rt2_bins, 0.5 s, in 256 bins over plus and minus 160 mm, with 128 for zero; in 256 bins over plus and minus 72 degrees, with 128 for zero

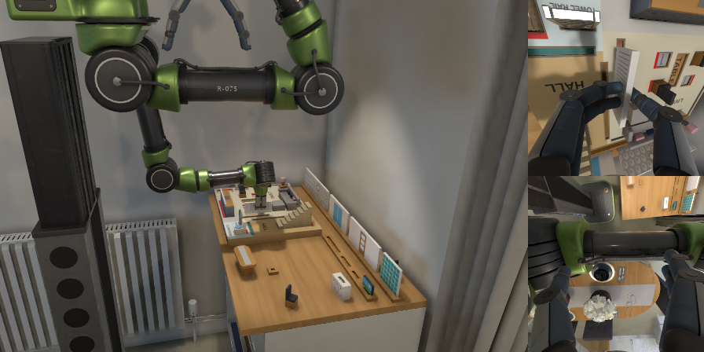R 243 -239 1590, 0 0 -100, 100 0 0, 126, tips 0 -75 146, 12 74 147, -12 74 147. L 473 349 937, 2 30 -95, 7 95 31, 3, tips 0 21 146, 12 1 137, -12 1 137. Base. Camera 169 -1037 1636, 21 90 -37, 97 -23 1

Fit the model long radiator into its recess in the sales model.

0 128 128 128 128 128 128 0 128 128 128 128 128 128 128 128 128 126 132 125 128 128 131 255 128 128 128 128 128 128 128 128 128 128 128 128
